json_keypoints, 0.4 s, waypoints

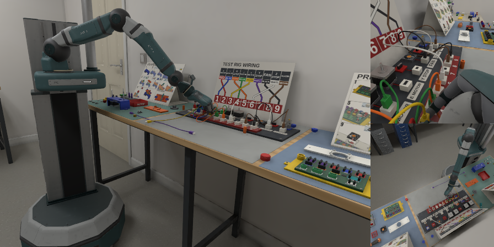R 482 608 47, -17 59 -79, 98 19 -7, 2, tips 16 36 124, 16 60 126, 7 45 63. Base. Camera 1343 -95 297, -81 52 -27, 54 84 3
{"arm": {"points": [502.8, 536.7, 141.1, 471.7, 606.1, 47.6, 492.9, 610.2, 46.1], "thumb": [15.8, 35.7, 123.8], "index": [15.8, 59.8, 125.7], "middle": [6.7, 44.9, 62.8]}, "base": [0.0, 0.0, 0.000]}

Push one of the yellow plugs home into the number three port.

{"arm": {"points": [502.3, 537.2, 141.0, 465.1, 605.2, 48.0, 497.3, 611.5, 45.5], "thumb": [14.6, 27.5, 124.8], "index": [14.8, 66.1, 125.7], "middle": [5.8, 43.8, 73.5]}}
